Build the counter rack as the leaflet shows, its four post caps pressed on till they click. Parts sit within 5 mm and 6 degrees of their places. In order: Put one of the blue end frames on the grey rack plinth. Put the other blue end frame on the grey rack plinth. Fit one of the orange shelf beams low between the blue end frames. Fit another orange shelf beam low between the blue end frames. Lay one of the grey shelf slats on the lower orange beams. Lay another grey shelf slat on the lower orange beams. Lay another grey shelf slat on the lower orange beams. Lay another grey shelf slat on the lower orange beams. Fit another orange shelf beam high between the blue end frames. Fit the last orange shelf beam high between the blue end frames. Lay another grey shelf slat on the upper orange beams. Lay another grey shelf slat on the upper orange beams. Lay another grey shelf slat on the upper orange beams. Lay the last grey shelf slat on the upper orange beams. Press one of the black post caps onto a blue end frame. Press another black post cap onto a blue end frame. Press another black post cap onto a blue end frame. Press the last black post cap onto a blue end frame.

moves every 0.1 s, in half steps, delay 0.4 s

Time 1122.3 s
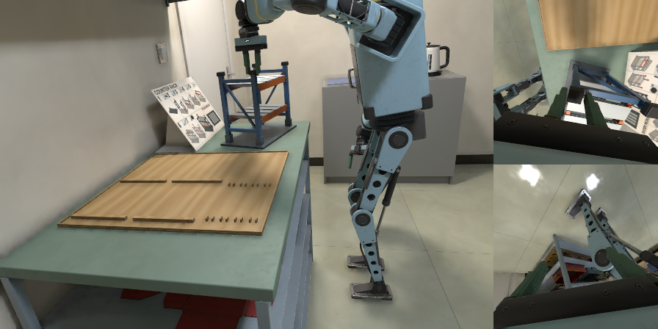C521 R643691693472584453561478424110e674581680 L503532571499600500414499550037e548475508

hold
L500480500
L498458494
L495452475
L490460454e520486478
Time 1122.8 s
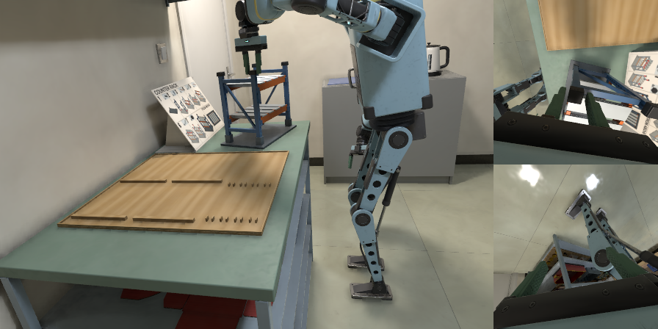C521 R643691693472584453561478424110e674581680 L503533570500600500414500550037e548475508

L483464433
L480466420
L480468417
L481468422
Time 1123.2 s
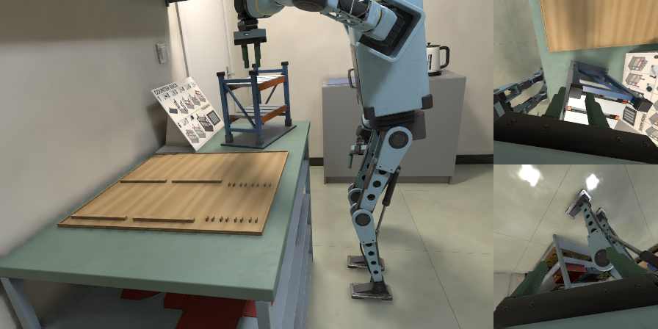C521 R643691693472584453561478424110e674581680 L502525567500600500414500551037e550472506

L485474435
L489482452
L495492475
L499498493
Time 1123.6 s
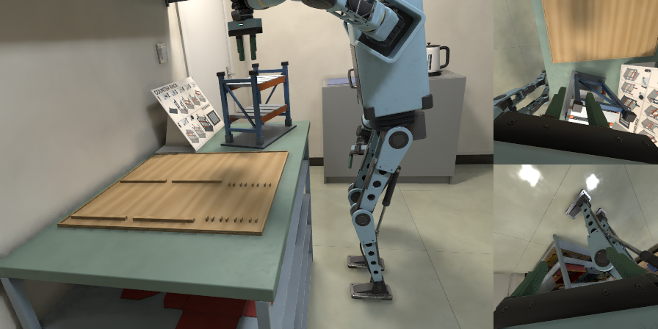C521 R643691693472584453561478424110e674581679 L499518552500600500414499550037e554473500

L500500500
hold
hold
L500500500
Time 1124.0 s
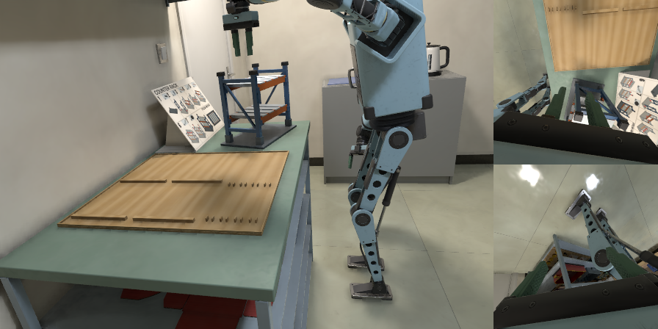C521 R643691693472584453561478424110e674581679 L496514541500600500414500550037e557474497

hold
hold
hold
hold
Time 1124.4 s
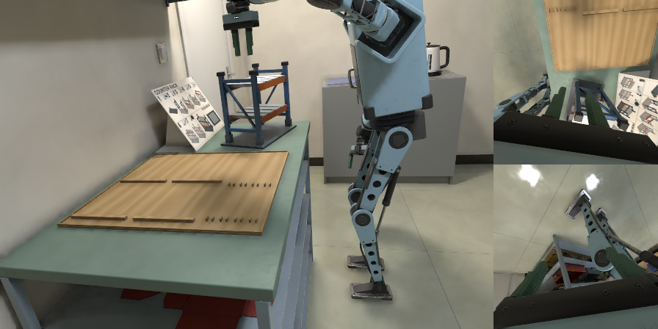C521 R643691693472584453561478424110e674581679 L496514541500600500414500550037e557474497

hold
hold
hold
hold
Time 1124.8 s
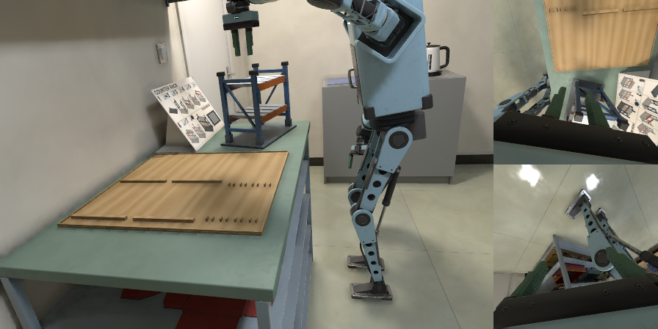C521 R643691693472584453561478424110e674581679 L496514541500600500414500550037e557474497

done
